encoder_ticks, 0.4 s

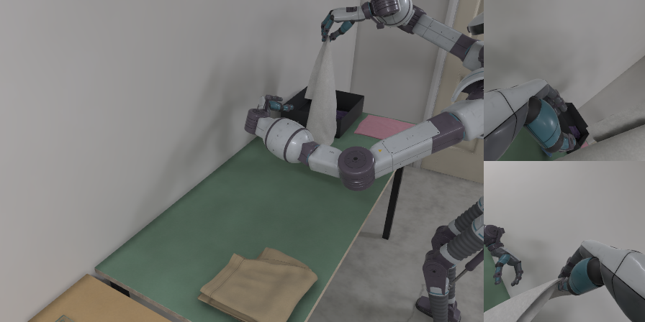R joints 122 27 -71 116 47 -89 51, 683 72 1418, 54 -8 -84, 77 45 45, 0, tips 23 52 154, 30 70 156, 7 63 155. L joints 78 46 -51 70 141 -64 4, 808 201 1146, -42 -88 -21, -90 43 0, 57, tips 21 -19 154, 30 -96 155, 6 -96 154. Torso joints 502. Base. Camera 35 1725 1905, 47 -71 -52, -84 -54 -2
3441,2358,1245,3369,2582,1036,2633,0,23,52,154,30,70,156,7,63,155,2938,2566,1468,2840,3651,1317,2091,57,21,-19,154,30,-96,155,6,-96,154,502,0,0,2048

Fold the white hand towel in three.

3426,2399,1262,3377,2625,1136,2555,0,26,91,135,29,41,143,7,50,148,2938,2567,1469,2840,3651,1317,2092,57,21,-19,154,30,-96,155,6,-97,155,502,0,0,2048
